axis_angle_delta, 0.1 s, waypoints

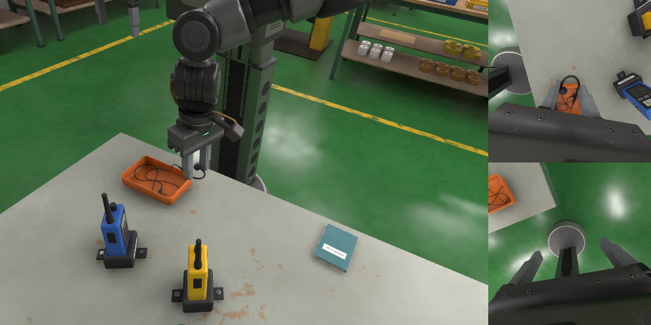R 366 -126 282, 0 0 -100, 0 -100 0, 110. L 544 283 124, 0 0 -100, 99 -15 0, 35. Camera 965 610 599, -68 -35 -64, -53 84 11

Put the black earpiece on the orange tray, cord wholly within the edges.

right position: 0.0 0.0 0.0
left position: 1.2 -3.3 -1.2; rotation: 0.11 -0.68 -0.72 0.6; gripper: 2.8
